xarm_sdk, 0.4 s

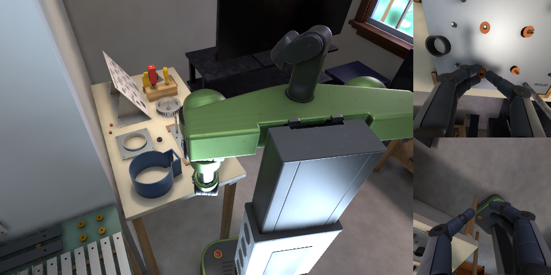R 481 -179 895, 0 0 -100, -56 -83 0, 24, tips 0 -21 146, 12 20 147, -12 20 147. L 559 158 851, -2 0 -100, 96 27 -2, 6, tips 0 14 145, 12 -10 147, -12 -9 146. Base. Camera -462 300 1867, 70 -11 -71, -14 -99 1
right.set_servo_cartesian([481.3, -179.3, 895.0, 179.9, 0.1, -34.4])
right.set_gripper_position(164)
right.move_thumb(0.0, -21.4, 145.7)
right.move_index(11.5, 19.9, 146.7)
right.move_middle(-11.5, 20.0, 146.7)
left.set_servo_cartesian([559.4, 158.4, 851.3, -178.8, -0.4, 105.7])
left.set_gripper_position(44)
left.move_thumb(0.0, 13.9, 145.2)
left.move_index(11.5, -10.5, 146.7)
left.move_middle(-11.5, -8.9, 146.3)
base.move(0.0, 0.0, 0.0)

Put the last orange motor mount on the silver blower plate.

right.set_gripper_position(162)
right.move_thumb(0.0, -21.2, 145.6)
right.move_index(11.5, 20.0, 146.7)
right.move_middle(-11.5, 20.1, 146.7)
left.set_servo_cartesian([559.7, 158.4, 846.6, -178.1, -0.9, 105.7])
left.set_gripper_position(0)
left.move_thumb(0.0, 6.1, 142.7)
left.move_index(11.5, -4.3, 144.6)
left.move_middle(-11.5, -3.4, 144.6)
